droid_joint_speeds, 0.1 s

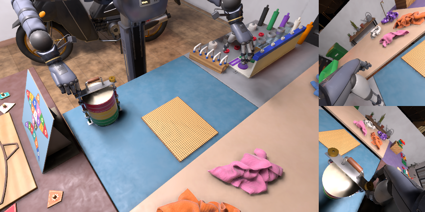R joints 71 109 -85 109 100 -40 -13, 388 -536 227, -1 0 -100, 99 15 -1, 13, tips 15 26 125, 16 64 125, 7 45 69, -10 42 62, -22 41 55. L joints 68 29 -56 95 41 -91 50, 630 126 293, 0 0 -100, -100 0 0, 96, tips 15 12 123, 21 -106 124, 4 -106 125, -13 -107 122, -28 -104 102. Torso joints 718. Base. Camera 1056 -576 818, -53 37 -76, 56 83 1

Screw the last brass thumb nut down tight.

[0.00, -0.01, -0.01, -0.02, 0.02, 0.00, -0.02, 0.82, -0.003, -0.024, 0.004, 0.001, 0.028, -0.001, 0.000, 0.000, 0.000, 0.000, 0.000, 0.000, 0.000, 0.000, 0.000, 0.00, -0.01, -0.01, -0.01, 0.00, 0.00, 0.00, 0.00, 0.000, 0.000, 0.000, 0.000, 0.000, 0.000, 0.000, 0.000, 0.000, 0.000, 0.000, 0.000, 0.000, 0.000, 0.000, 0.000, 0.000, 0.000, 0.00]
